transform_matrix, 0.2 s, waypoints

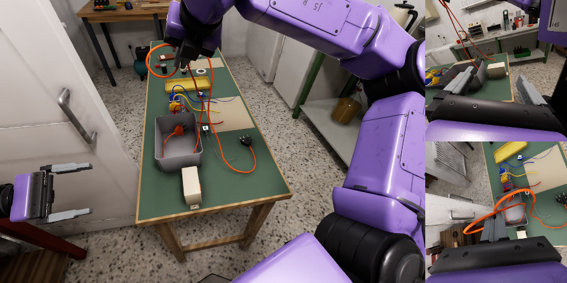R 531 -174 396, 63 11 -77, -31 -87 -37, 4. L 447 127 191, -19 -97 -17, -89 24 -40, 94. Base. Camera 120 -37 591, 59 -31 -74, -47 -88 0
right matrix: 0.715 -0.314 0.625 0.531 -0.476 -0.873 0.105 -0.174 0.513 -0.373 -0.773 0.396; gripper: 0.004
left matrix: -0.425 -0.885 -0.189 0.447 -0.077 0.244 -0.967 0.127 0.902 -0.396 -0.172 0.191; gripper: 0.094
base: 0.000 0.000 0.000

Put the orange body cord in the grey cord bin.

right matrix: 0.807 -0.082 0.585 0.532 -0.174 -0.980 0.102 -0.095 0.565 -0.184 -0.804 0.375; gripper: 0.000
left matrix: -0.425 -0.885 -0.189 0.447 -0.077 0.243 -0.967 0.127 0.902 -0.396 -0.172 0.190
